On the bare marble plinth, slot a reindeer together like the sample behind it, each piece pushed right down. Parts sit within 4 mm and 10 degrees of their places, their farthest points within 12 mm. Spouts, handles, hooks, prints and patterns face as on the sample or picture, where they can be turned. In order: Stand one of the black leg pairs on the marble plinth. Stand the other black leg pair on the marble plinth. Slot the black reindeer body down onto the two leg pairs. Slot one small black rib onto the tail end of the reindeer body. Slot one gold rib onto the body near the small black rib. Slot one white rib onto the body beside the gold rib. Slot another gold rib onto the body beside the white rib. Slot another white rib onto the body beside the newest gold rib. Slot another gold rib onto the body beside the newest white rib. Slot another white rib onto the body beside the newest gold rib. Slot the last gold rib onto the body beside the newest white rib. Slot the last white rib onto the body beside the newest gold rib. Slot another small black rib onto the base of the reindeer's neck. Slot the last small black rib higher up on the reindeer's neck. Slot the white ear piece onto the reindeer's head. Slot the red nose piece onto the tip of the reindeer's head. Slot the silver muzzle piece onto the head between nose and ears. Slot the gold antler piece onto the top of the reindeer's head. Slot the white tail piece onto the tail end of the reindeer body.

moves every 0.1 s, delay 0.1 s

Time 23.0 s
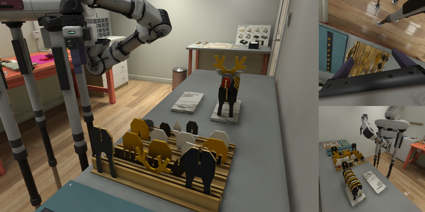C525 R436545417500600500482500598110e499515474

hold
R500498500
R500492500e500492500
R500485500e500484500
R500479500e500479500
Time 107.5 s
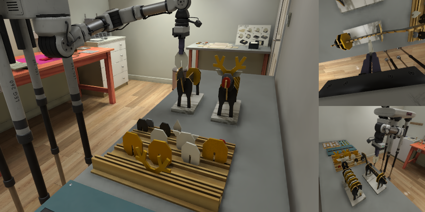C525 R530554520499600499462498407004e444512538

R535501537
R529508531
R523513524
R514516514
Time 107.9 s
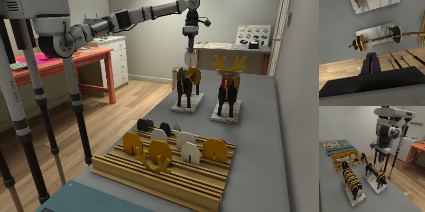C525 R543556535499600499462499407004e454514531

R507516505
R502512501
R500508499
R500506499
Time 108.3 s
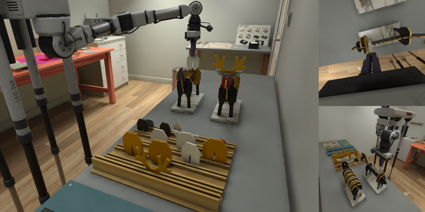C525 R544561536500600500462500407004e455516531

R501505500
R501503500
R500501500
hold
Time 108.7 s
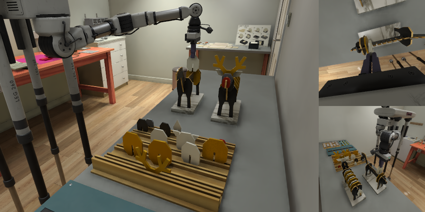C525 R544563536500600500462500407004e455517531

hold
R500502500
R500504499
R500507500
R500509500
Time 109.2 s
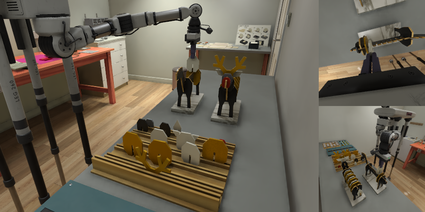C525 R544564536500600500462500407004e455518532

R500513500
R500518500
R500526500
R500529500
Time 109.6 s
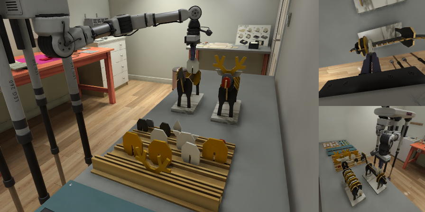C525 R544568536501600500462500407004e455520532

R500529500
R500528500
R500529500
R500528500
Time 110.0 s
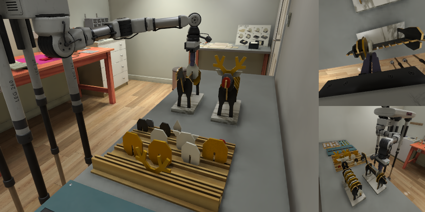C525 R544576536501600500462500407004e454524533

R500521500
hold
hold
hold
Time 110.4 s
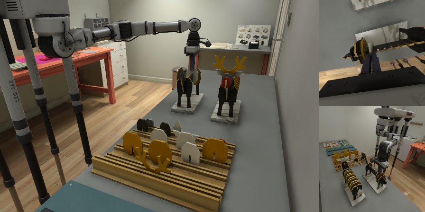C525 R544580536501600500462500407004e454525533

R500515500
R500520500
R500519500
R500514500
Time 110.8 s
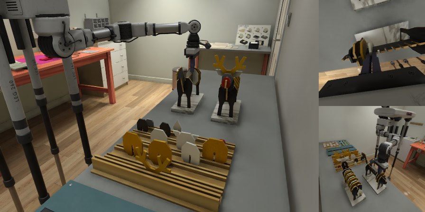C525 R544583536501600500462500407004e454527533

R500511500
hold
R500507500
R500504500
hold
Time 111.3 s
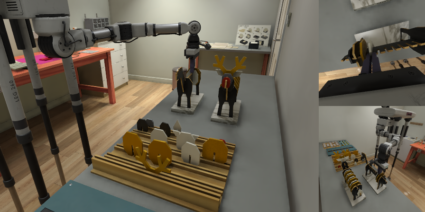C525 R544583536500600500462500407004e454527533

hold
R500504500500500501510
R500504500500500501509
hold
hold
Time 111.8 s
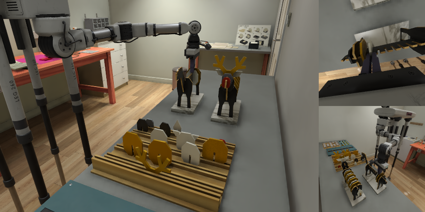C525 R544583536500600500462500407009e454527533

hold
R500500500
R500493500
R500481500
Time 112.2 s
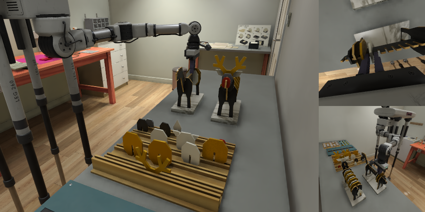C525 R544584536499600500462500407013e454526533

R499468494
R497461484
R494465472500500500505
R492477459
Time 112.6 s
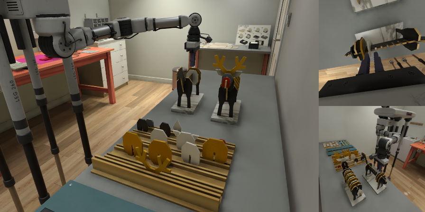C525 R543569531500600500462500407013e454519533

R491489450
R491497447e501500499
R490500447500501500500e505502497
R490502447
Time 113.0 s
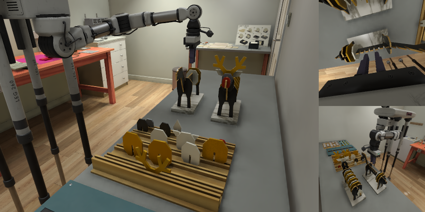C525 R540565510500600500462500407018e454518533

R490502447
R491502447
R491501446
R490501446
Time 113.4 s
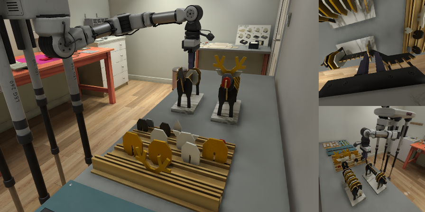C525 R535566486500600500462500408018e458517529

R490501447500501500500
R490502448
R491502447
R492502446
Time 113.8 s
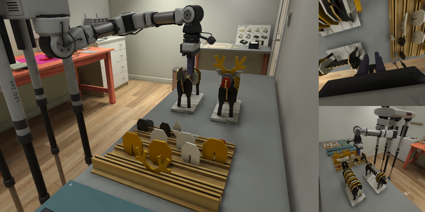C525 R531566463500600501461501408018e466516521

R494501446
R497501446499501501500
R500501447
R504502447e523503461
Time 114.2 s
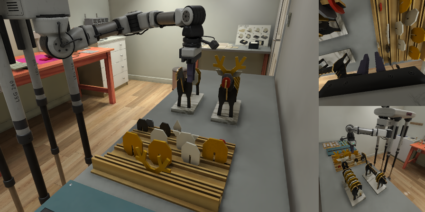C525 R529567439499600500460500408018e475515507

R509502447e522505458
R512502447
R515502448500501499500
R518505450
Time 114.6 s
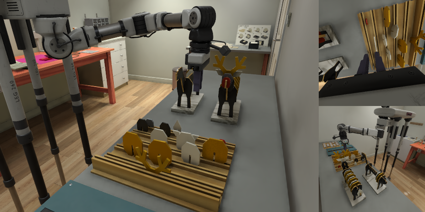C525 R534568416499600500460500408018e485516487

R519512453
R518523456
R514533465
R510540476
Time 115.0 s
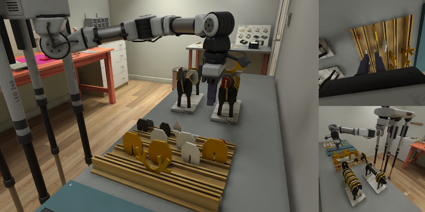C525 R541575396499600500459500409018e489521466

R507541487499501500500
R503535495
R501526499
R500516500
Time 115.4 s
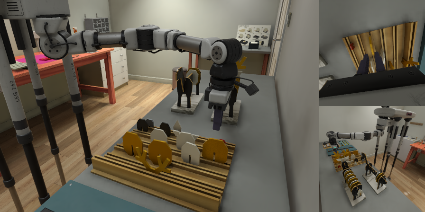C525 R544591391499600500459499409018e489529462

R500509500
hold
hold
hold
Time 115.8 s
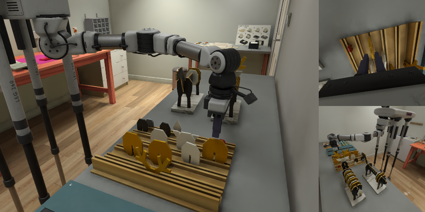C525 R544594391499600500459499409018e489530462

R501505501
R501511501501499499500
R501517501
R500519500
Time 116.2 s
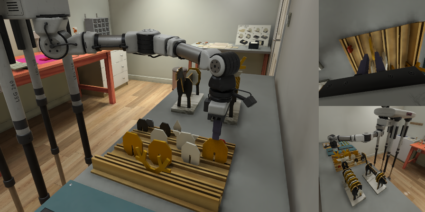C525 R544598391500600501459501409018e489532462

R500516500
R500511500
hold
hold
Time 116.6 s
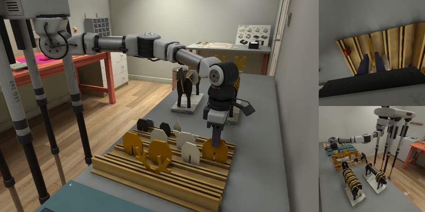C525 R544603391500600501459501409018e489534462

R500500500500500500482
hold
hold
hold
hold
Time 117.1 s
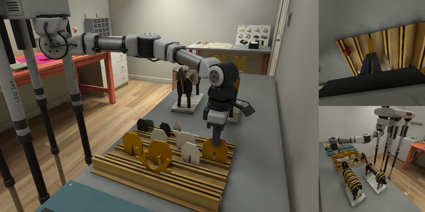C525 R544603391500600501459501409005e489534461

hold
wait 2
R500489501
R500477501
R500465500
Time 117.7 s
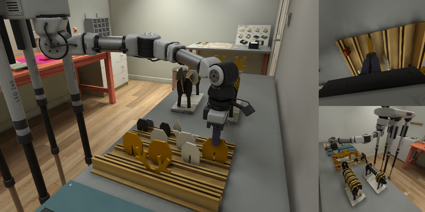C525 R544600391500600500459500409004e489532462

R500457500
R499450502
R499448507
R499448513
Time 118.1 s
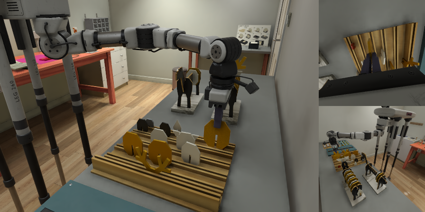C525 R544581392500600500459501409004e489521464

R500451519
R500454526
R500457532
R500461537
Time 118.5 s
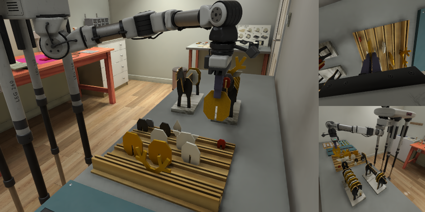C525 R544560401500600501459501409004e487511472

R500465540
R500467542500499501500
R500468543
R500468544
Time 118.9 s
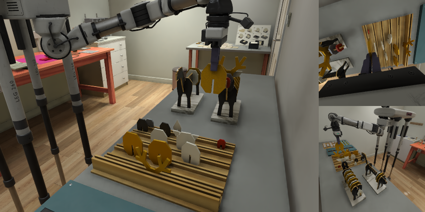C525 R544544419500600500460500408004e482504484

R499468543500500500500
R499468543
R500469543
R501471545500499500500e488491519
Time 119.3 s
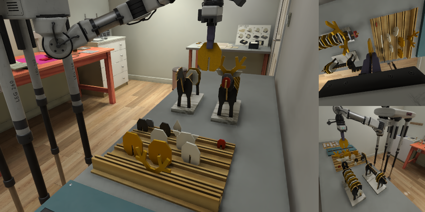C525 R543530438500600500460500408004e477497494

R500473547
R500478549
R500483550
R500489551
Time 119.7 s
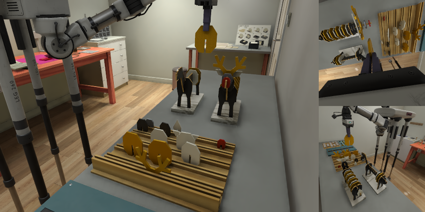C525 R543519459500600500461500408004e471494503

R500494553
R500500554500499500500
R500505554
R500508553
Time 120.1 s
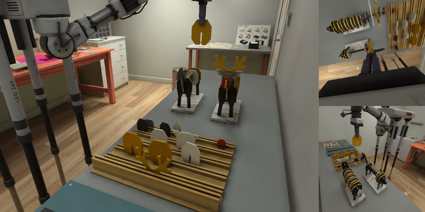C525 R543518482500600499462499408004e465495513

R500509552
R500510553
R500512553
R500516551
